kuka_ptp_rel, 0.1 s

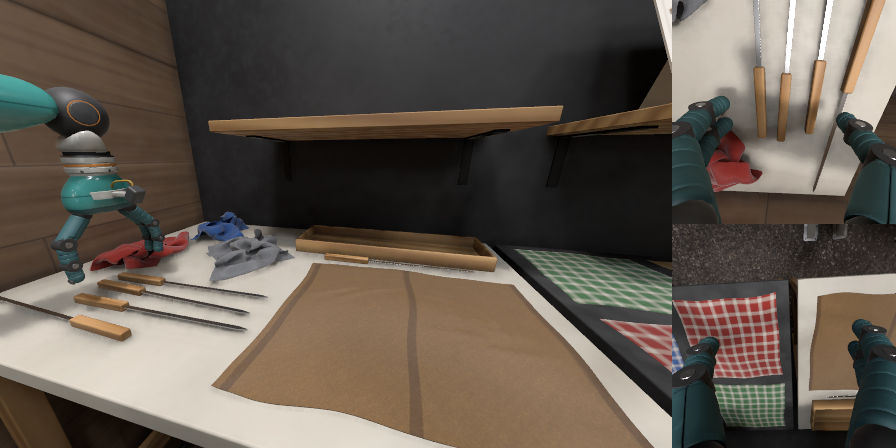R joints 87 93 -63 127 105 -89 -34, 354 -301 204, 0 0 -100, 1 100 0, 126, tips 0 -75 146, 12 74 147, -12 74 147. L joints 51 79 -39 83 85 -87 14, 471 488 74, 1 1 -100, -100 1 -1, 105, tips 0 62 146, 12 -60 147, -12 -60 147. Torso joints 471. Base. Head 13 17. Camera 199 21 248, 93 22 -29, 23 -97 0

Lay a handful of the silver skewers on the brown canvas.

L: PTP_REL {A1 -0.19, A2 -0.24, A3 -0.07, A4 -0.12, A5 -0.22, A6 0.26, A7 -0.01}
L: GRIP(98.4)
L: SET_thumb({thumb_x 0.0, thumb_y -2.0, thumb_z 0.0})
L: SET_index({index_x 0.0, index_y 1.0, index_z 0.0})
L: SET_middle({middle_x 0.0, middle_y 1.0, middle_z 0.0})
